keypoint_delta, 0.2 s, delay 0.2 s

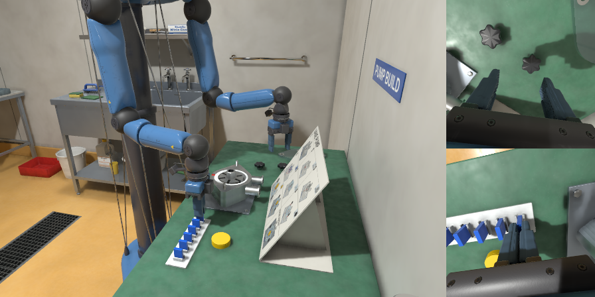R -84 546 800, 0 100 0, 27 0 96, 7. L 233 481 1173, 0 100 0, 96 0 28, 66. Base. Camera 596, -1 38 92, 100 2 0

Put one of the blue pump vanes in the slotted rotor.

R500475500502500507499500494 B500500500
